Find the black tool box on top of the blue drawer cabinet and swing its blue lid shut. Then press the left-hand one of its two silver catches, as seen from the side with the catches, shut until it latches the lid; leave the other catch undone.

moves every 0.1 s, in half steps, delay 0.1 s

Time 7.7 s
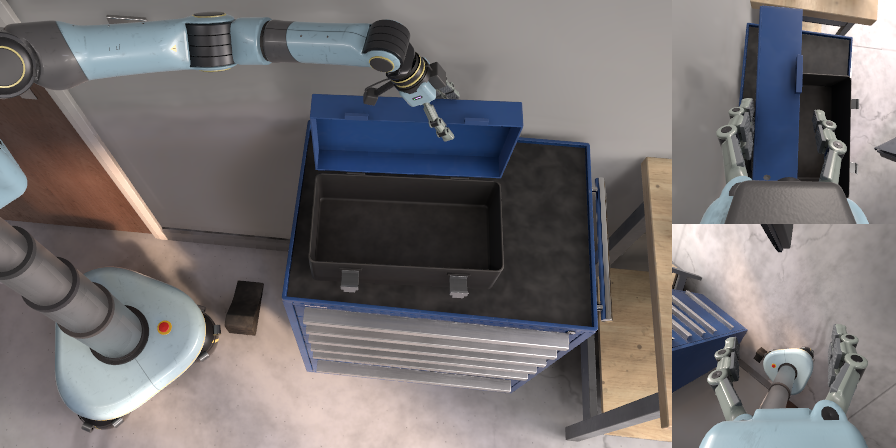C567 R341817242535592482417521448104e273795308 L544769420556582494490500401073e436740441

L485496446527526492500
L486496442529526492505
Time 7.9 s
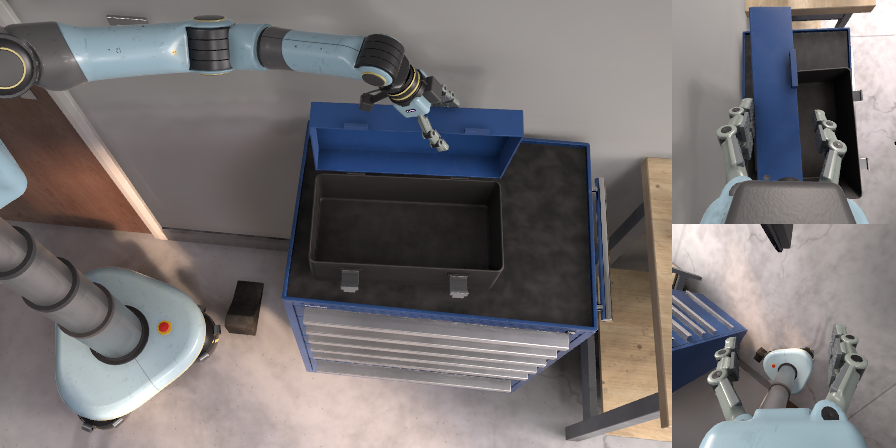C567 R341817242535592481417521448104e273795308 L543769413559581498479513403073e436742440

L485500438529528492500
L485508438531528493503
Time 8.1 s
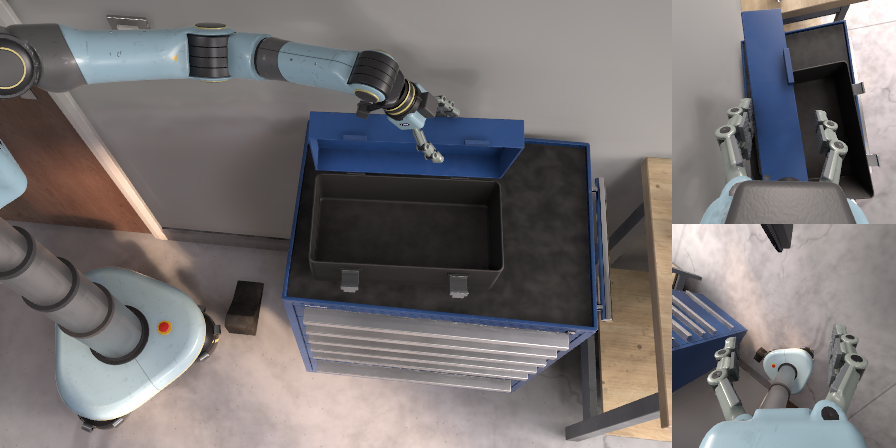C567 R341817242535592482417521448104e273795308 L542769409560580500472521406078e436745437

L486520444531524493500
L487530448534520495500
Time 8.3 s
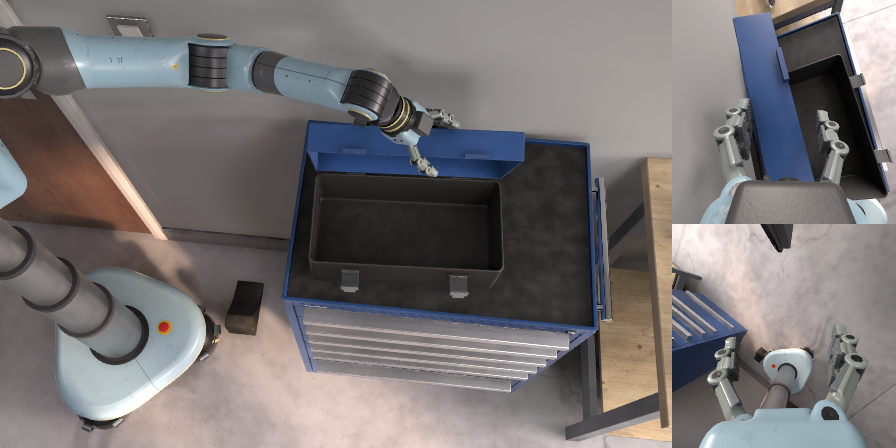C567 R341817242535592481417521448104e273795308 L540770403562578504465532412079e435749433

L491532447535518493500
L492530442535516493500
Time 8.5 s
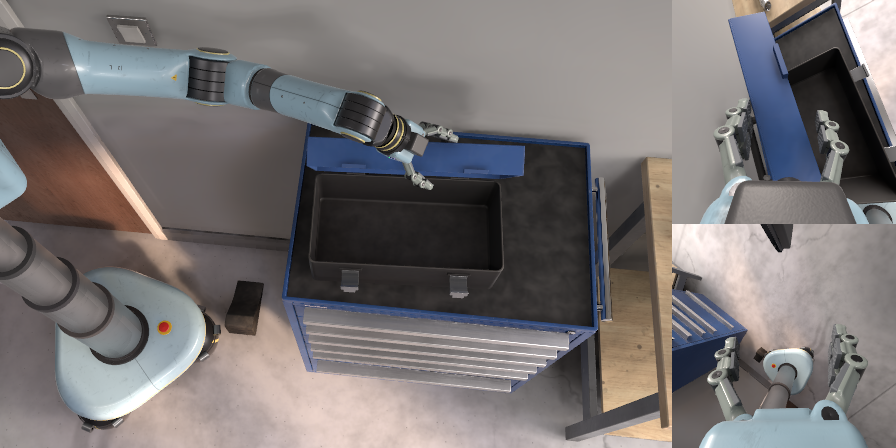C567 R341817242535592481417521448104e273795308 L539774398565576509460544419079e435753428

L492528434533514491500
L489532429529510492497
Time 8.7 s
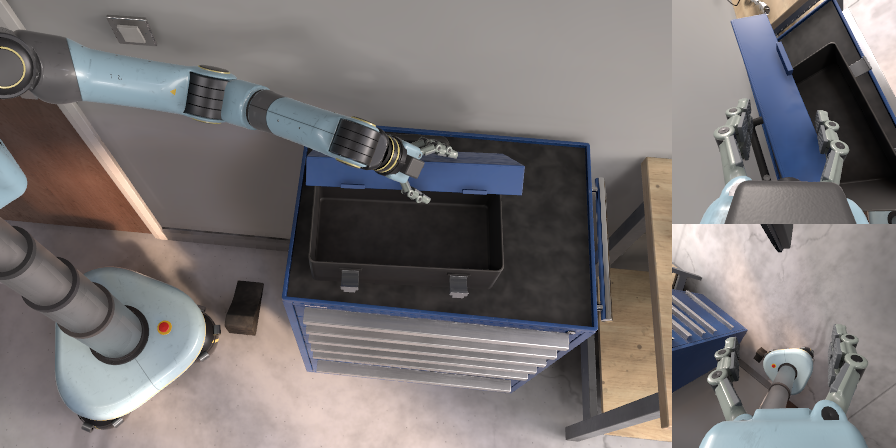C567 R341817242535592481417521448104e273795308 L539778389568572516458556429079e433757421

L492544432525506495500
L494560444522502497508
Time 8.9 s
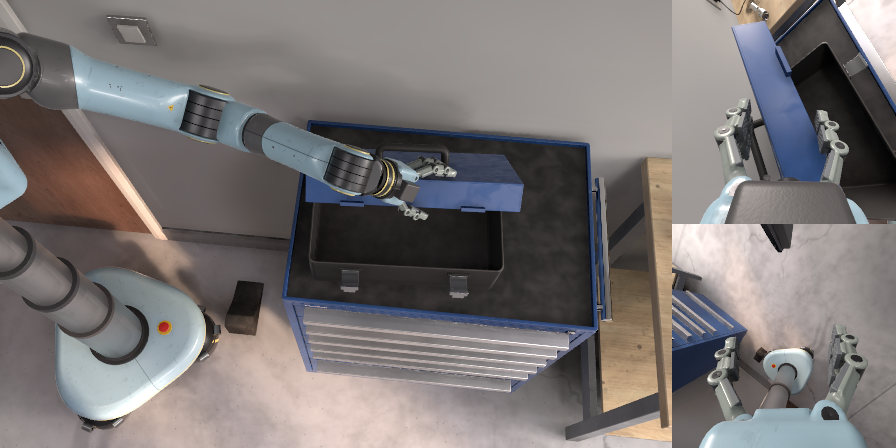C567 R341817242535592481417521448104e273795308 L538781384569569520457561433076e432761412

L501568457516502499500
L504570469512502498511
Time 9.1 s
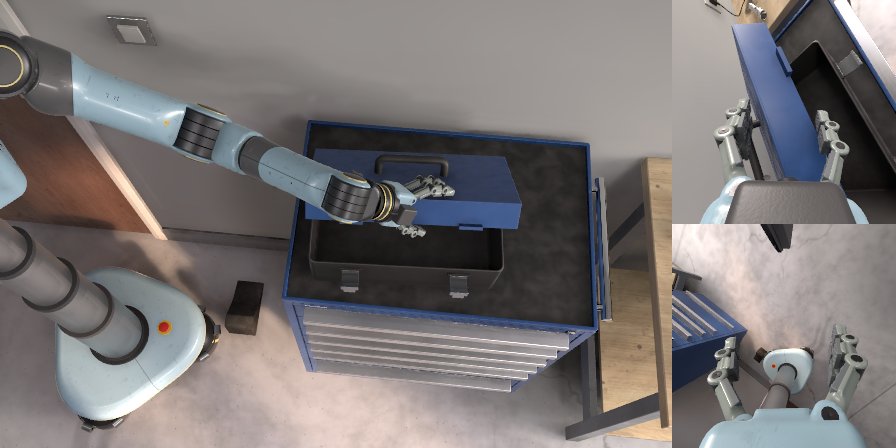C567 R341817241535592482417521448104e273795308 L538788379570568524457565438087e430763405

L503568483509500496500
L496566493512496498494
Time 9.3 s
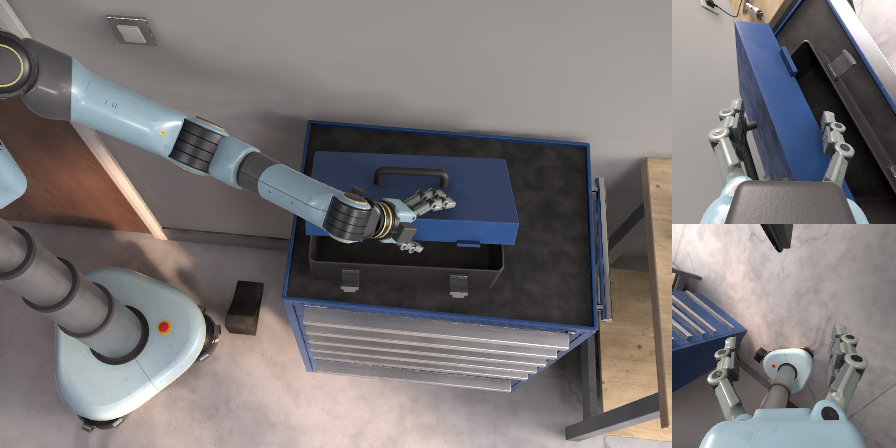C567 R341817241535592482417521448104e273795308 L538795376570566526458568440091e429764400

L493560497518492498500
L489548498522490499491
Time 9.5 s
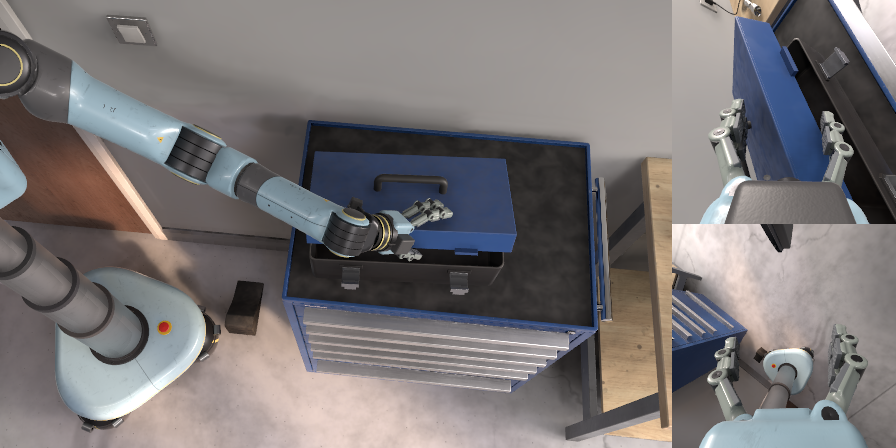C567 R341817242535592482417521448104e273795308 L538801375570564531460571443085e427764396

L492528489522490497500
L495504478517494494514
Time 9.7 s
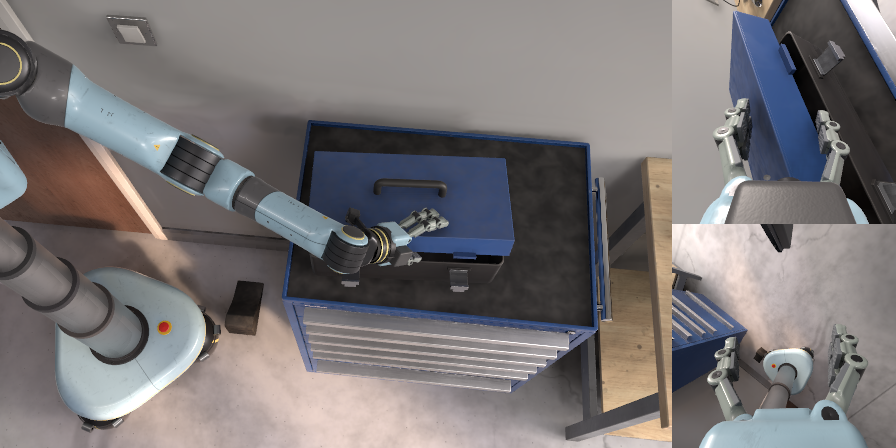C567 R341817241535592482417521448104e273795308 L537805374569561538462576447081e427762390

L502488469505500497500
L504486471496506501500
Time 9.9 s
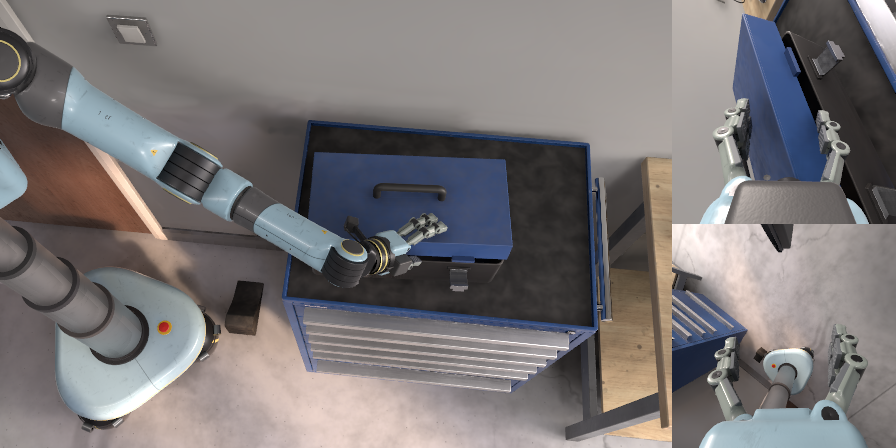C567 R341817242535592482417521448104e273795308 L537804371570559541464578450089e427759385

L505490485
L503496495
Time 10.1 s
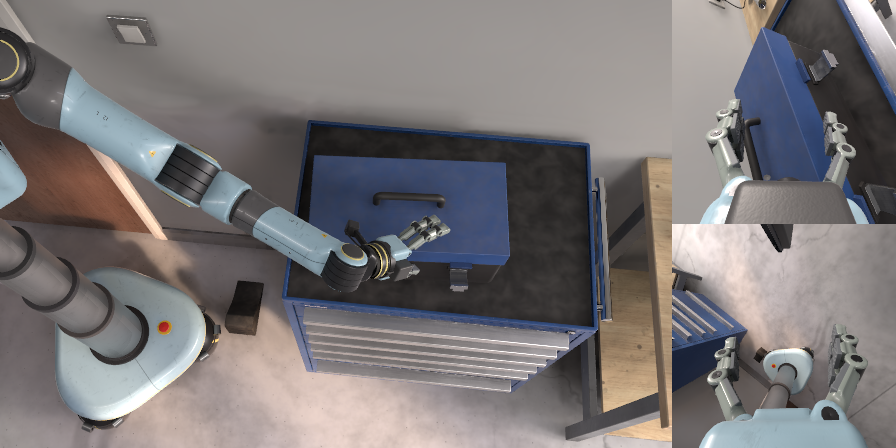C567 R341817241535592482417521448104e273795308 L537803369570560538462577449095e428759385

L502498502498500500500
L500500500
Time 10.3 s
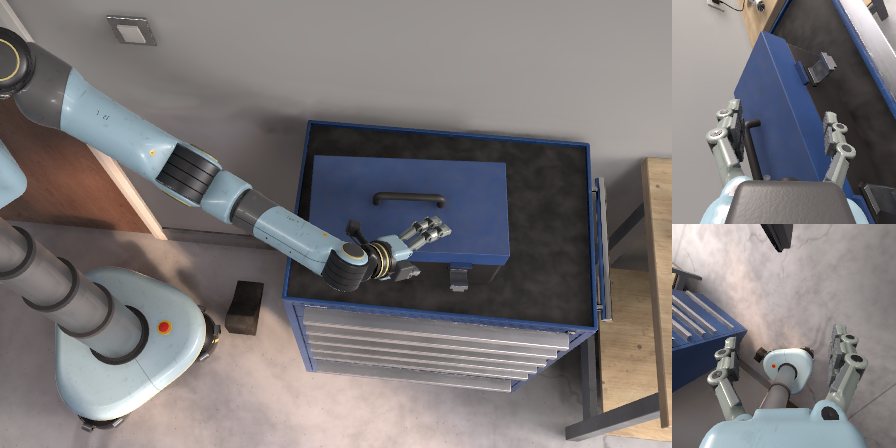C567 R341817242535592481417521448104e273795308 L538803369570560538462577449095e428758385

hold
hold
hold
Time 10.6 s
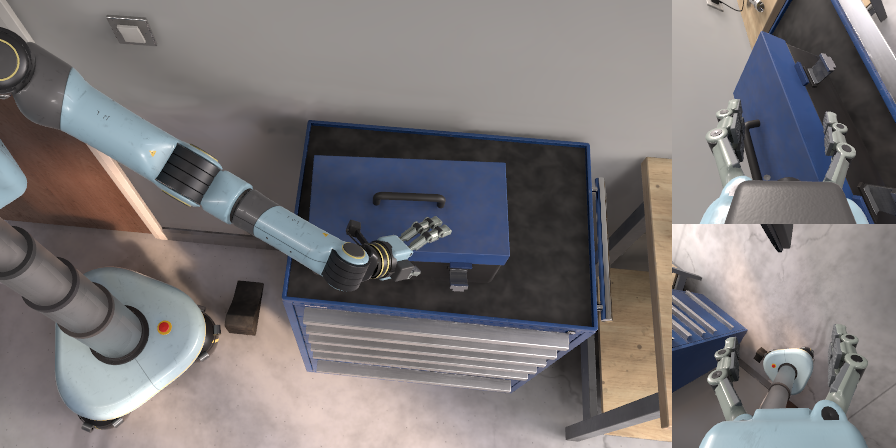C567 R341817242535592482417521448104e273795308 L538803369570561537462577448095e428758385

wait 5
L483488487500504502504
L462478473502506502500
